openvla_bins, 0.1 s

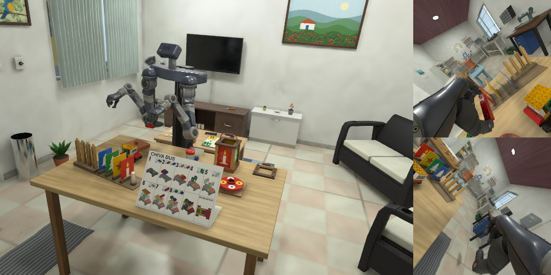R -776 -239 2277, -44 89 5, -28 -8 -96, 20, tips 16 22 107, 17 72 108, 6 43 74, -10 40 66, -21 39 59. L -375 -83 1874, -26 97 5, 52 9 85, 39, tips 15 -10 124, 15 -83 125, 6 -45 63, -10 -43 56, -22 -42 51. Base. Camera 906, 6 -93 -37

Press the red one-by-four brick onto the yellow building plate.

128 128 128 128 128 128 54 128 128 128 128 128 128 128 128 128 128 128 128 128 128 128 111 133 131 133 122 130 62 128 128 128 128 128 128 128 128 128 128 128 128 128 128 128 128 128 128
